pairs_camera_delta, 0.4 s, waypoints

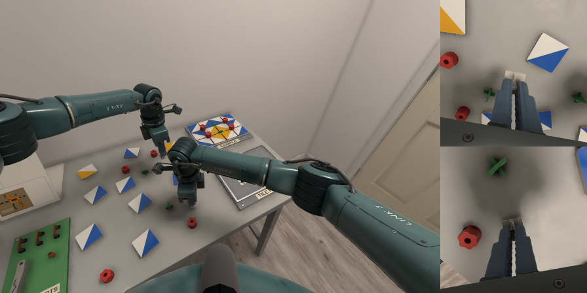R -90 169 600, -1 74 67, -6 -67 74, 6. L -202 16 663, -1 74 67, 50 58 -64, 6. Base. Head 0 42. Camera 570, 0 -74 -68

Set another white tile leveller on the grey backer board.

R: position x=+0 y=-55 z=-50 rotation rx=+0.6 ry=-9.9 rz=-8.8 grip=-6 | L: position x=-20 y=+12 z=-16 rotation rx=+0.2 ry=-2.8 rz=-3.2 grip=-6 | base forward=+0 left=+0 turn_left=+0.0 | head pan=-0.1 tilt=+0.0
